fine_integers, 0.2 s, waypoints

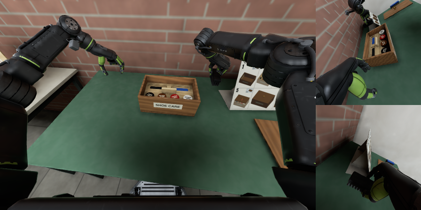R 621 -328 199, 15 -15 -98, -22 -97 11, 21, tips 15 22 124, 16 71 126, 6 45 63, -10 42 56, -22 42 51. L 603 233 221, 0 0 -100, -33 95 0, 60, tips 15 -9 124, 23 -84 125, 7 -84 125, -10 -40 66, -21 -39 60. Base. Head 0 49. Camera 102 0 528, 66 0 -75, 0 -100 0
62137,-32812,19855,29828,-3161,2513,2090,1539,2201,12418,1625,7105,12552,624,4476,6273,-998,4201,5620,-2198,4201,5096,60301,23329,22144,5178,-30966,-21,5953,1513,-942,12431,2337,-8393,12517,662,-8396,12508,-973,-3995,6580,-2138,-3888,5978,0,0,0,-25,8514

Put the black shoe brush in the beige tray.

62135,-30346,20483,30067,-1226,2605,606,1738,4502,11819,1818,4917,11886,624,4479,6264,-950,4080,5753,-2164,4202,5081,60313,23290,22173,5265,-30953,40,5979,1516,-921,12429,2322,-8308,12514,658,-8388,12503,-974,-3998,6587,-2119,-3889,5987,0,6,6,-55,8521
